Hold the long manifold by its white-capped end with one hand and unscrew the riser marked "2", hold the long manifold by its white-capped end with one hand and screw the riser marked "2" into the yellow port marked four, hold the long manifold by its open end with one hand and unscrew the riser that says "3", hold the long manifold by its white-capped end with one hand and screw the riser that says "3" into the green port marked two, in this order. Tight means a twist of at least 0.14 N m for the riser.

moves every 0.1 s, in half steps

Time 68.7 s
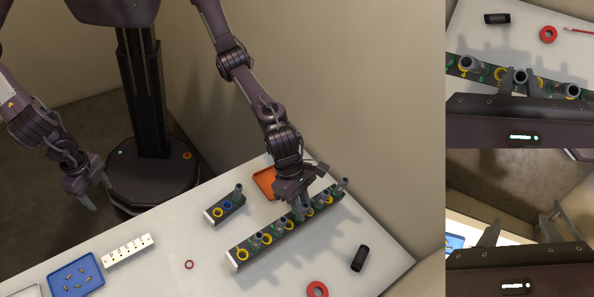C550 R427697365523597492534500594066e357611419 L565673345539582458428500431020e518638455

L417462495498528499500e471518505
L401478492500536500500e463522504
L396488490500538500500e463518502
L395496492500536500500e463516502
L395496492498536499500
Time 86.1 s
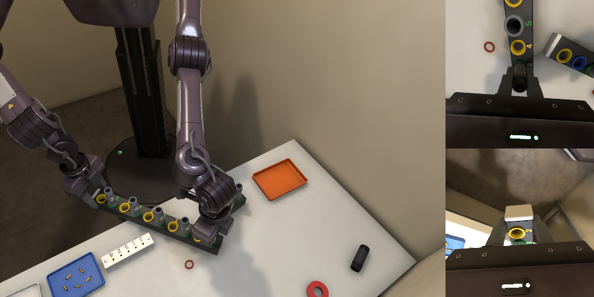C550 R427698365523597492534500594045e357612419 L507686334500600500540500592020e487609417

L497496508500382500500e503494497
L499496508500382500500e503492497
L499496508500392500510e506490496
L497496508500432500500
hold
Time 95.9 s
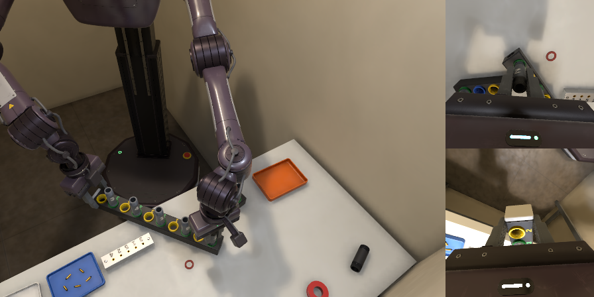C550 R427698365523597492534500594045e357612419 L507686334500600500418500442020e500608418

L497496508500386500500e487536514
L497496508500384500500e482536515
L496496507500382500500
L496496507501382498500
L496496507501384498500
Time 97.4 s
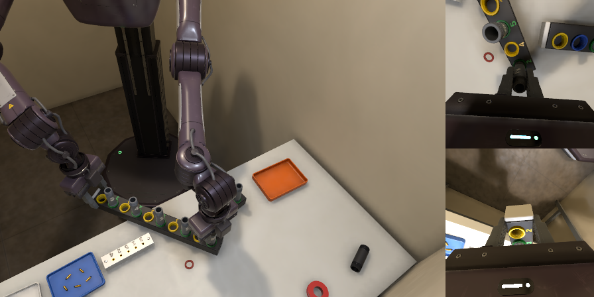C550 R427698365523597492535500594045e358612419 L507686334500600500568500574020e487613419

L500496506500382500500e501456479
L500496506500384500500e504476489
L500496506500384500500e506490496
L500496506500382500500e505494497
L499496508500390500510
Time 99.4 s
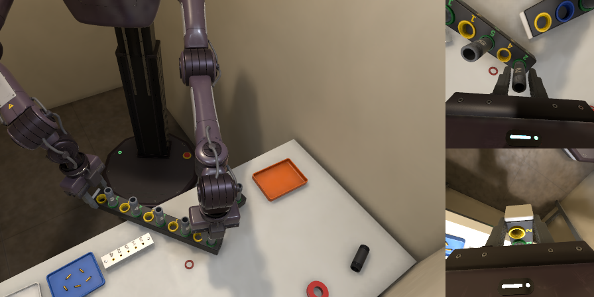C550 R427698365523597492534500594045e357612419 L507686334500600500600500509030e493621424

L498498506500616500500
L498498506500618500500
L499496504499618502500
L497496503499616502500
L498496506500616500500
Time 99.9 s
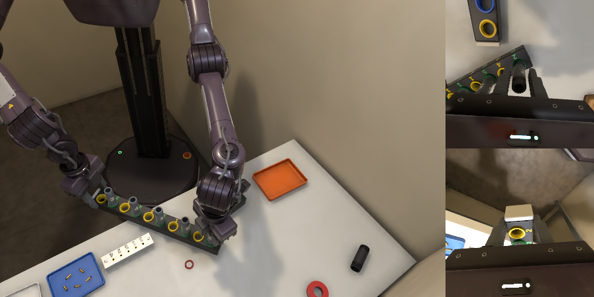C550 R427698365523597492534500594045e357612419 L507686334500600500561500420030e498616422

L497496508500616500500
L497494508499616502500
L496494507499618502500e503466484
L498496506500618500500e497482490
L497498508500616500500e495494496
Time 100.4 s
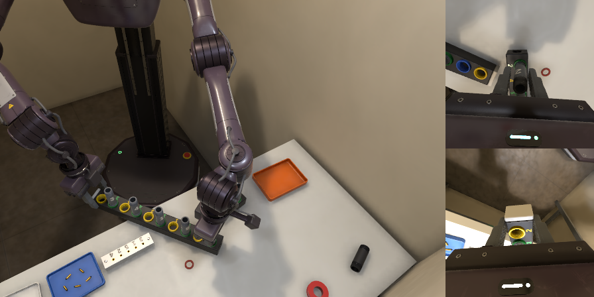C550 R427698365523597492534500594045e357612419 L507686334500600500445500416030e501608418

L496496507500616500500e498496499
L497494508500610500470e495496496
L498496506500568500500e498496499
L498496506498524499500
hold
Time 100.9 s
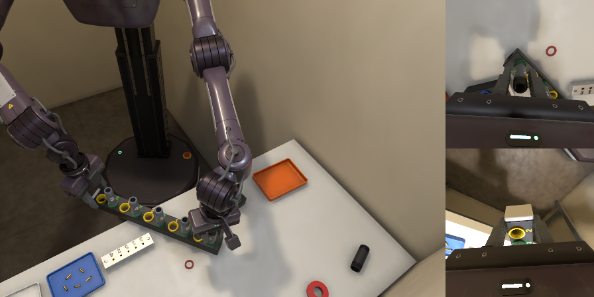C550 R427698365523597492534500594045e357612419 L507686334500600500406500465030e500609419

L497496508500500500500
hold
L497496508500492500500
L497496508500450500500
L497496508500406500500
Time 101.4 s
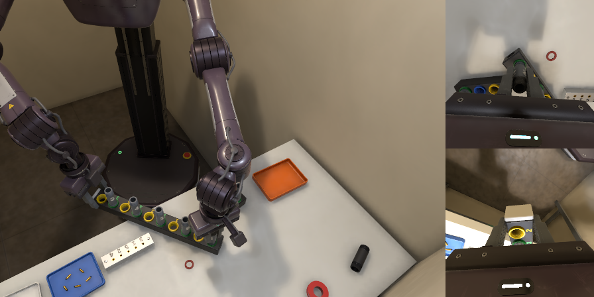C550 R427698365523597492534500594045e357612419 L507686334500600500418500443020e500610419

L497496508500386500500
L497496508500382500500
L496496507500382500500
L496496507500384500500
L496496505500384500500
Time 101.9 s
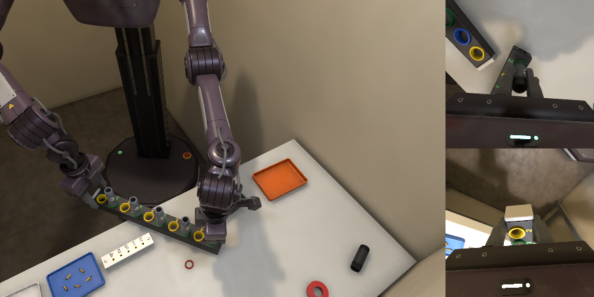C550 R427698365523597492534500594045e357612419 L507686334500600500516500401020e496619423

L496496505500382500500
L496496505500382500500
L498496506500384500500
L498496506500384500500
L498496506500382500500
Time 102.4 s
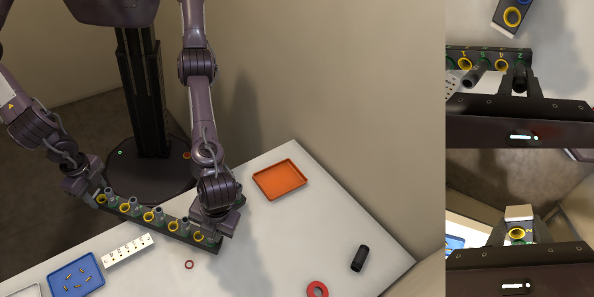C550 R427698365523597492534500594045e357612419 L507686334500600500596500471020e491621424

L499496504500382500500e482462473
L499496504500384500500
L498496506500384500500
L500496506500382500500
L500496506500382500500
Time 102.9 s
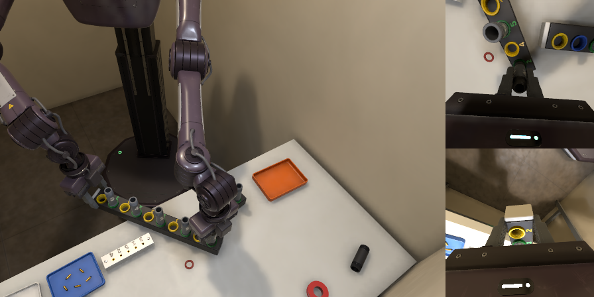C550 R427698365523597492534500594045e357612419 L507685334500600500568500574020e487612418

L500496506500384500500e504460482
L500496506500384500500e504480493
L500496506500382500500e505492497
L500496506500382500500e505494497
L499496508500392500510e504490495
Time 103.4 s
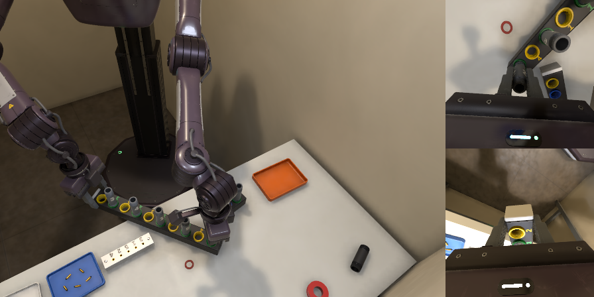C550 R427698365523597492534500594045e358612419 L507685334500600500464500593020e487608416

L499496508500432500500e504488495
L499496508e506492496
Le505494497
hold
L497496508500500500500
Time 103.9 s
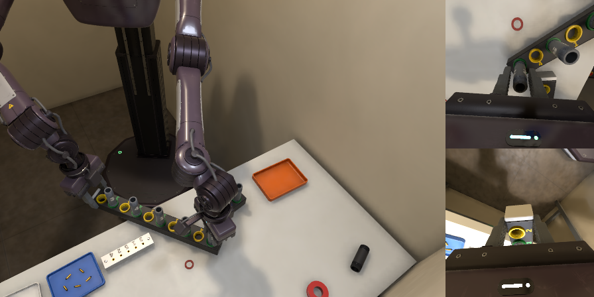C550 R427698365523597492534500594045e357612419 L507685334500600500447500585030e487608416

hold
hold
L499488508500550500500
L499480508500600500500
L499480508500616500500e509538518
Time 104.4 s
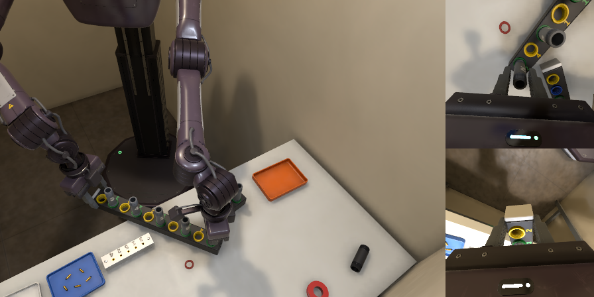C550 R427698365523597492534500594045e357612419 L507683334500600500492500600030e487611417

L500480506500618500500
L500480506500618500500
L498480506500618500500
L498486506499616502500
L498490506499616502500
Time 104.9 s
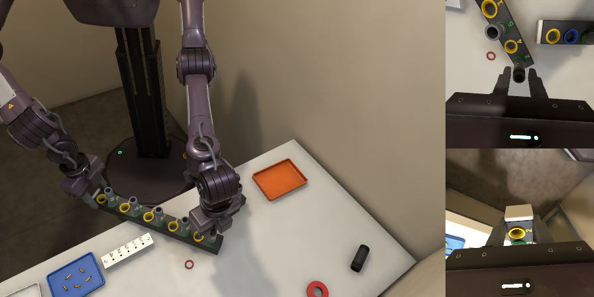C550 R427698365523597492534500594045e357612419 L507679334500600500586500551030e491621423

L498494506500616500500
L499496504498618499500
L499498504499618502500
L497498503499616502500
L497496503500616500500
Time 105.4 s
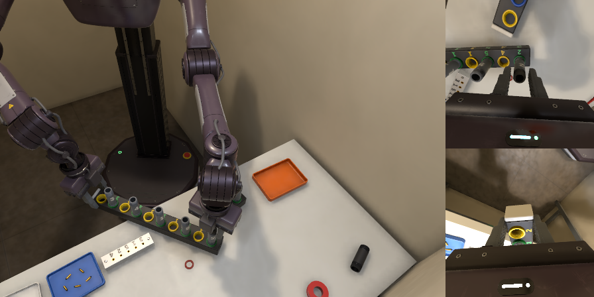C550 R427698365523597492534500594045e357612419 L507679334500600500583500444030e494621425

L499498504500618500500
L499496504499618502500
L498496506499616502500
L496496505500616500500
L496496505500618500500
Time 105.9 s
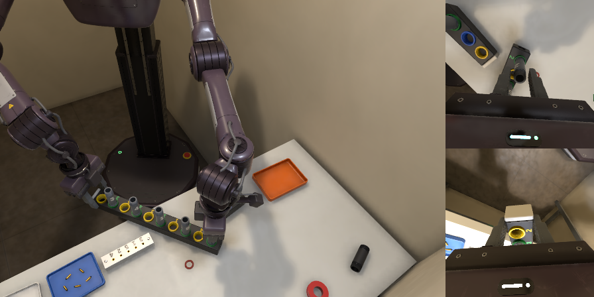C550 R427698365523597492534500594045e357612419 L507679334500600500486500401030e500613421

L498496506500618500500
L498496506499608502470
L498496506499566502500
L497496508500524500500
hold
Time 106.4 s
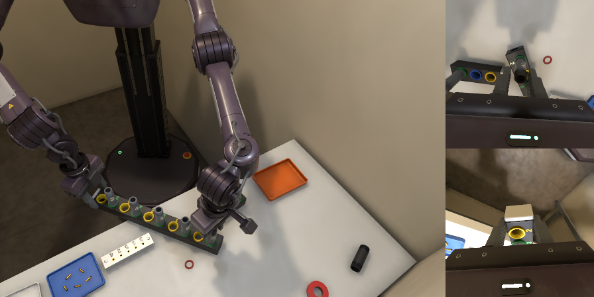C550 R427698365523597492534500594045e357612419 L507679334500600501429500429026e502605417

hold
L498496506498498499500
L498494506498490499500
L498494506500450500500e494514504
L496494505500406500500
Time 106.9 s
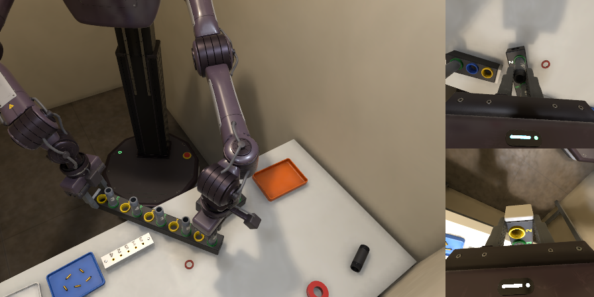C550 R427698365523597492534500594045e357612419 L507679334500600500450500413020e502607418

L496494507500386500500
L496494507500382500500
L497494508500382500500
L496494507500382500500
L496496505501382498500
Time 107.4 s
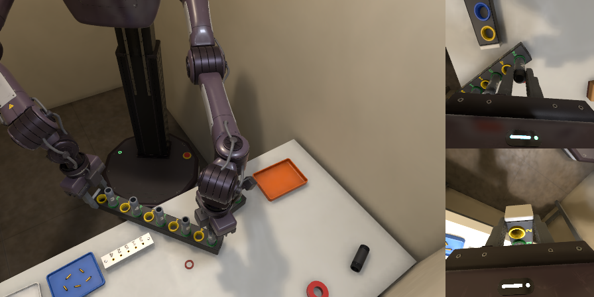C550 R427698365523597492534500594045e357612419 L507679334500600500557500418020e498618423

L496496505501384498500
L498494506500384500500
L498496506500382500500
L499496504500384500500
L499496504500384500500
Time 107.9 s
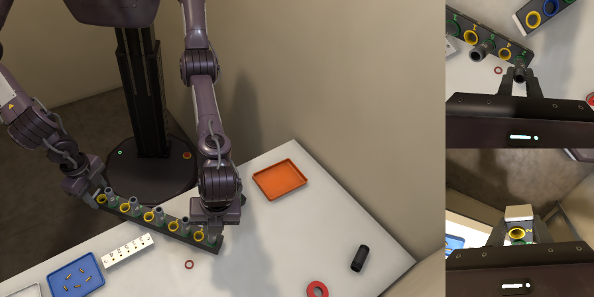C550 R427698365523597492534500594045e357612419 L507679334500600500599500515020e493622425

L499496504500382500500
L499496504500382500500
L499496504500382500500
L499496504500382500500
L500496506500384500500
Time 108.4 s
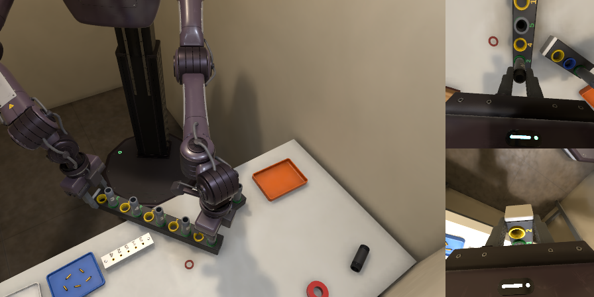C550 R427698365523597492534500594045e358612419 L507679334500600500529500596020e489618422

L500496506500384500500
L498496506500382500500
L498494506501390498500
L498486506501434498500
L498480506501478498500
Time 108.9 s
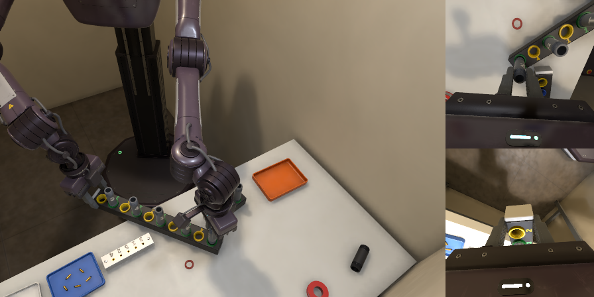C550 R427698365523597492534500594045e357612419 L507678334500600500447500585020e486609417

L497486508
L497492508
hold
L498496506
L498496506500496500500
L496488507500472500500
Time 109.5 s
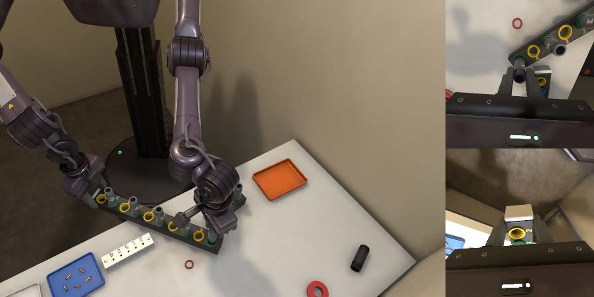C550 R427698365523597492534500594045e357612419 L507677334500600500445500584020e486609416

L489482509500444500500
L481484513500420500500
L475490517500404500500
L473494516500402500500
L473498516501406498500
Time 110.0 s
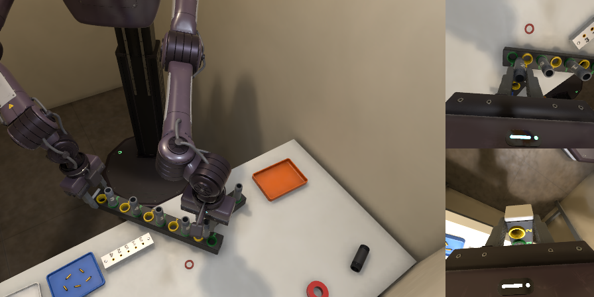C550 R427698365523597492534500594045e357612419 L502674336499600500403499524020e483604415

L478500514501418498500
L483502513500430500500
L490504511500446500500
L494504506500460500500
L496502507500478500500
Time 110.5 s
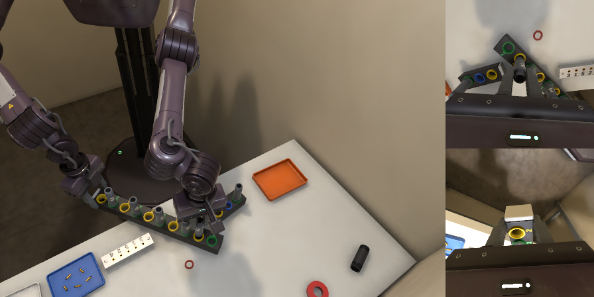C550 R427698365523597492534500594045e357612419 L498676337500600500407500464020e480603414

hold
hold
L500496506500500500500
hold
hold
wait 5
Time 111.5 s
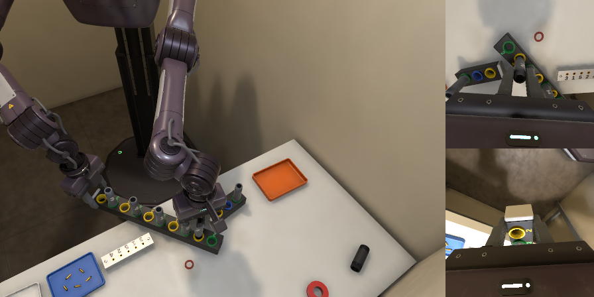C550 R427698365523597492534500594045e357612419 L498676337500600500408500461020e480602414

L499502504
L501508504
L500508506497500501500
L500506506
L498504506
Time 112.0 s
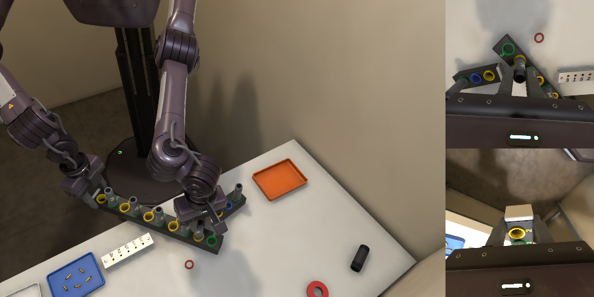C550 R427698365523597492534500594045e357612419 L499678337499600499408499461020e480604415

L498504506
L498504506
L500502506
hold
hold
Le504504501
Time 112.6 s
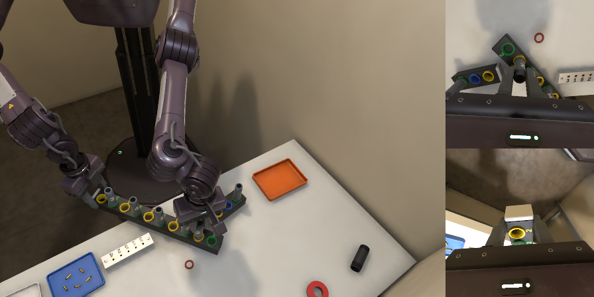C550 R427698365523597492534500594045e358612419 L498679337499600499408499461020e480604414

Le502520507
Le502530511
Le506532515
L500502506500518500500e508532515
L500502506500562500500
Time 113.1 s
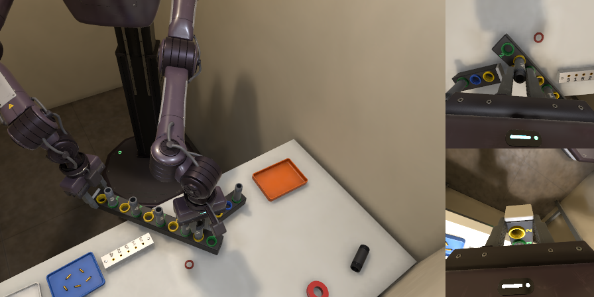C550 R427698365523597492534500594045e358612419 L498679337499600499406499466020e481612418

L499500504498598499500
L499500504498612499500
L500500506498614499500
L500500506498614499500e516534522
L500500506499614497500
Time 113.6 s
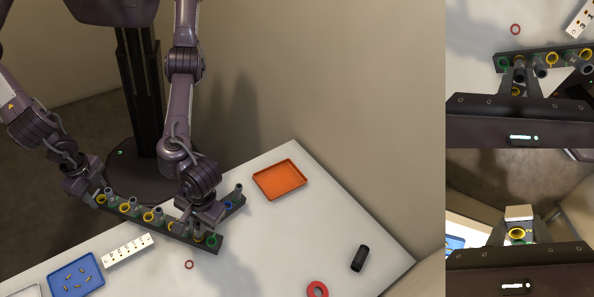C550 R427698365523597492534500594045e357612419 L498679337499600500421499561020e484621423

L500500506498616499500
L500500506498616499500
L500500506498614499500
L500500506498614499500
R499498504500500500500 L500500506498614499500
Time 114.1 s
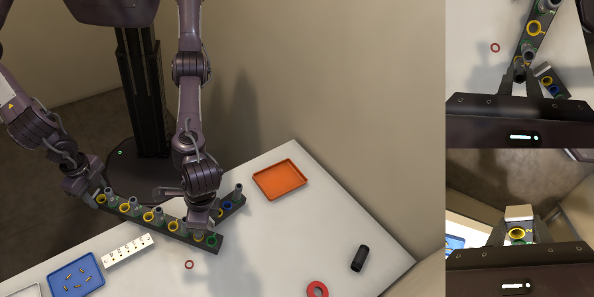C550 R427698365523597492534500594045e357612419 L498679337499600500517500599020e488627428

L501500504498614499500
L501500504498614499500
L501500504498614499500
L501500504498614499500
L501500504498612499500
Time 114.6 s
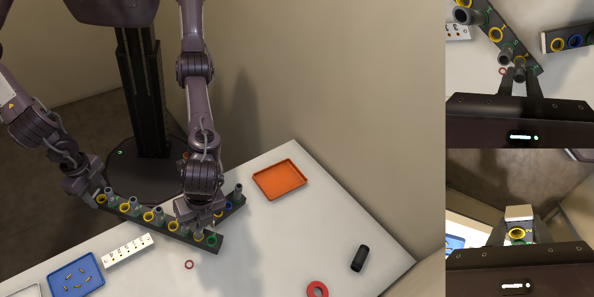C550 R427698365523597491534500594045e357612419 L498679338499600500595501532020e490627428

L501500504498612499500
L501500504498614499500
L501498503498614499500
L501498503500614500500
L501498503498614499500
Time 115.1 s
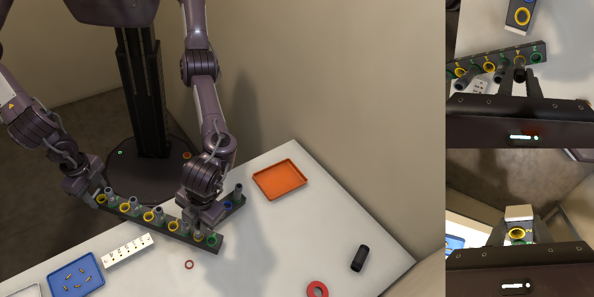C550 R427698365523597492534500594045e357612419 L498679338499600500573500431020e494622425

L501498504498596499510
L501498504499550497506
L501498504501514498500
hold
hold
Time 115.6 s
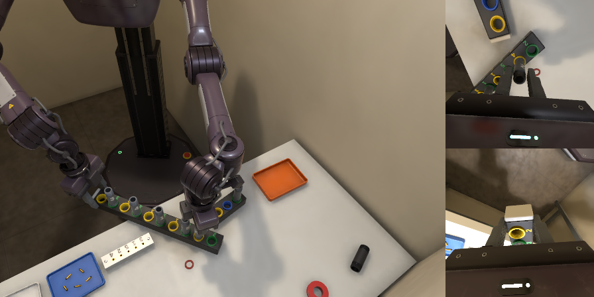C550 R427698365523597492534500594045e357612419 L499680338499600500536500407026e496618423

hold
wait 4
L495496503
hold
hold
hold
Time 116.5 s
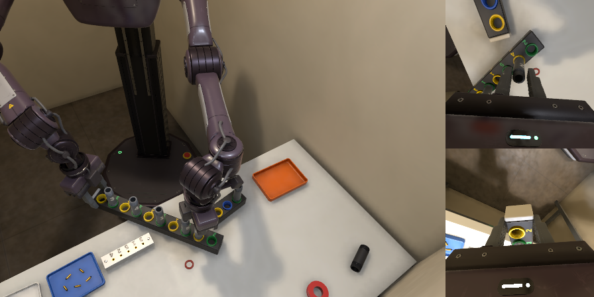C550 R427698365523597492534500594045e357612419 L498680337499600500537500407026e496618423

L498498506500454500500
L496498505500406500500
L494496504500390500500
L496496505500390500500
L498496506500390500500
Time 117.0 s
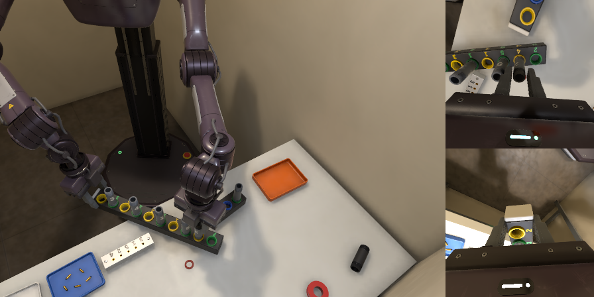C550 R427698365523597492534500594045e357612419 L498679337499600500591501459026e492624426

L498498506500390500500
L497498503500390500500
L497498503500390500500
L499496504500390500500
L499498504503390499500
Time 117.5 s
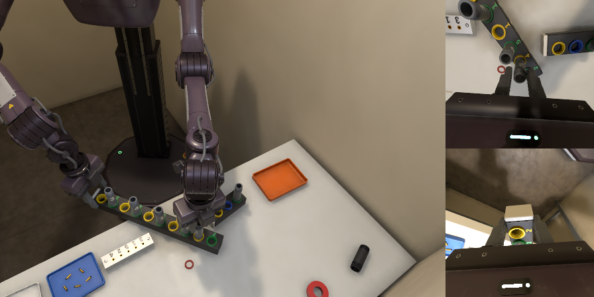C550 R427698365523597492534500594045e357612419 L498679338499600499581501559026e489628429

L499498502500388500500
L499496502500390500500
L498498506500390500500
L499498504500398500474
L499498504500436500500
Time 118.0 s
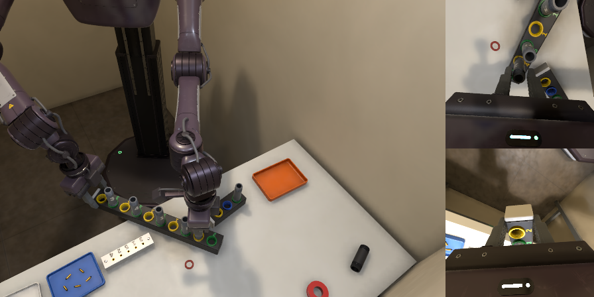C550 R427698365523597492534500594045e357612419 L498680338499600499490501600026e487626427

hold
L499498504501498498500
hold
hold
L499498504500508500500
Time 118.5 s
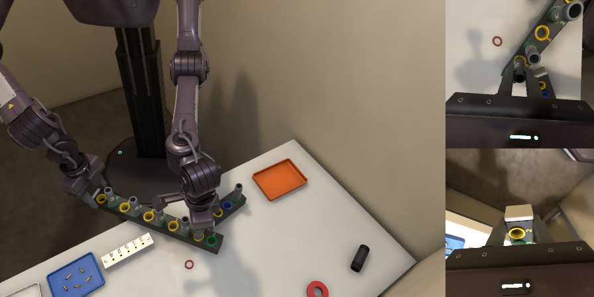C550 R427698365523597492534500594045e357612419 L498679337500600499481501598020e486625427

L499498504500550500500
L499498504500594500500
L499498504500614500500
L499498504498618499500
L499498504498618499500
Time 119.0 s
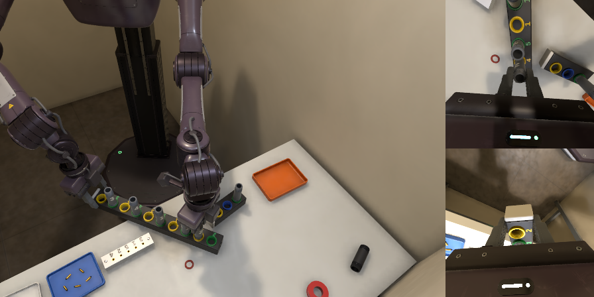C550 R427698365523597492534500594045e357612419 L498679338499600500559501581020e488627429

L499498504498616499500
L499498504498616499500
L499498502498618499500
L499498502498618499500
L499498504498616499500e520470479
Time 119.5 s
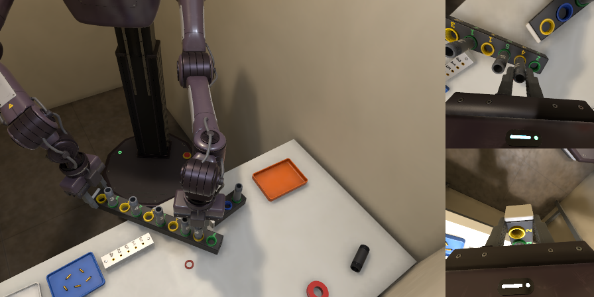C550 R427698365523597492534500594045e357612419 L498680338499600500598501483020e491626428

L499498504498616499500
L499498504498618499500
L499498504499618497500
L499498504499616497500
L499498504498616499500
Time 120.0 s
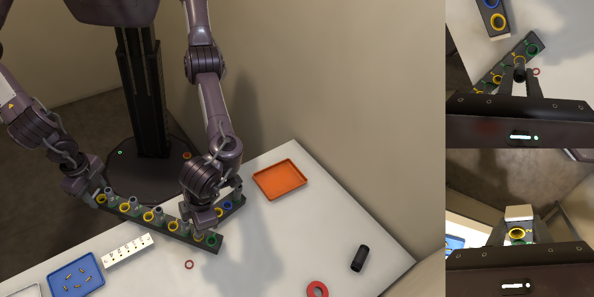C550 R427698365523597492534500594045e357612419 L498680337499600500527500404020e497617422

L499498504498616499500
L499498504498616499500
L499498504498618499500
L499498504498618499500
L499498504498618499500
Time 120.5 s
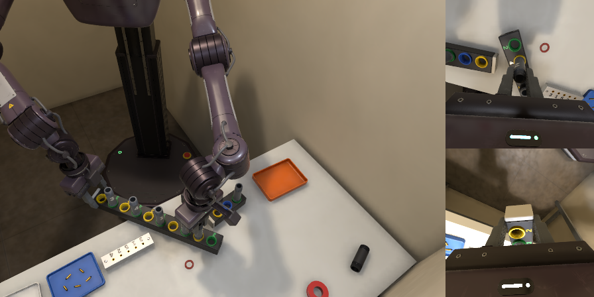C550 R427698365523597492534500594045e357612419 L498680337499600500426499433020e500606418

L499498504498618499500e499482491
L499498504498608499510
L498498506498566499506
L498498506498524499500
hold
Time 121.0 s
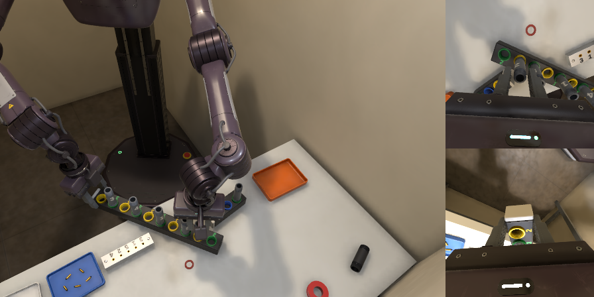C550 R427698365523597492534500594045e357612419 L498680337500600500400500502030e500604417

hold
hold
L498496506
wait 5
L497496508
hold
hold
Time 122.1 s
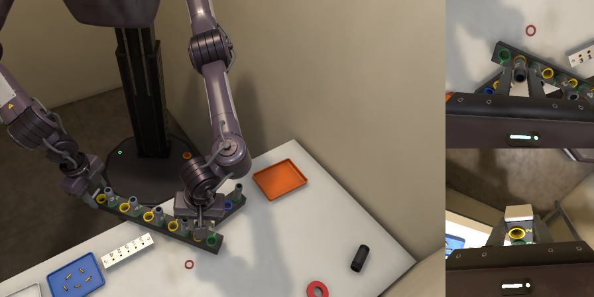C550 R427698365523597492534500594045e357612419 L498680337500600500400500502026e500604417

L498496506500454500500
L498496506500408500500
L497498508500392500500
L497498508500392500500
L497496508500392500500
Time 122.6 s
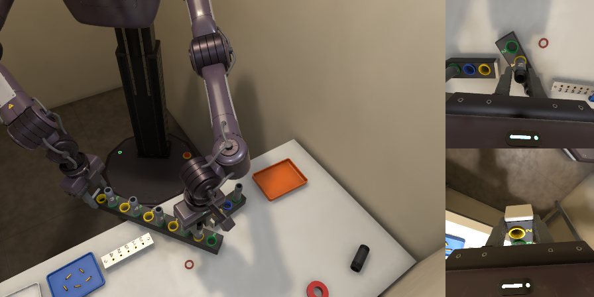C550 R427698365523597492534500594045e357612419 L498680337500600500426500433026e500608418

L497496508500390500500e490526509
L498498506500390500500e489530513
L498498506500392500500
L496496505500392500500
L496498505500392500500
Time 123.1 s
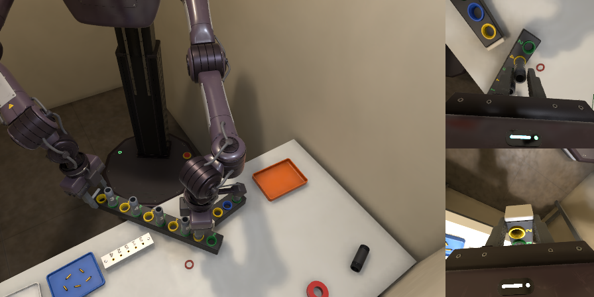C550 R427698365523597492534500594045e357612419 L498680338500600500520500402026e497616422

L496498505500392500500
L498496506500392500500
L498496506500392500500
L499498504500392500500
L497498503500392500500
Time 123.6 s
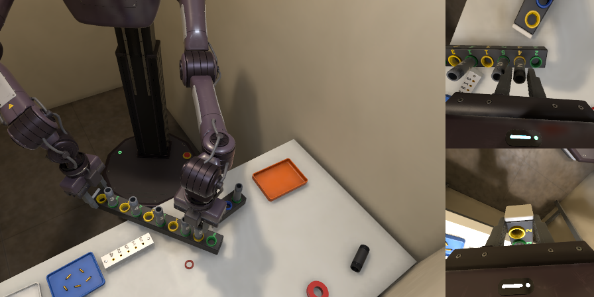C550 R427698365523597492534500594045e357612419 L498680338499600500595501468026e492625427

L497498503501394498500
L499498504501392498500
L499496504500392500500
L499498504500392500500
L499498504501392498500
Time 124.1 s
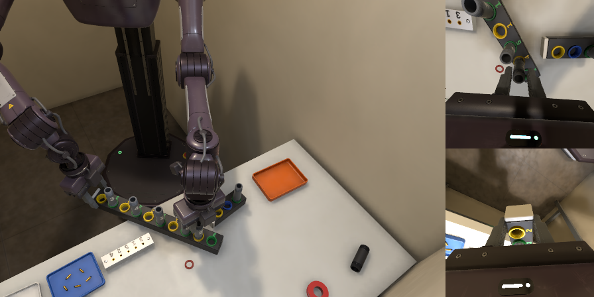C550 R427698365523597492534500594045e357612419 L498680338499600500576500565026e489628429

L499498502501392498500
L499498502498400499474
L499498504498438499500
hold
L499498504500498500500
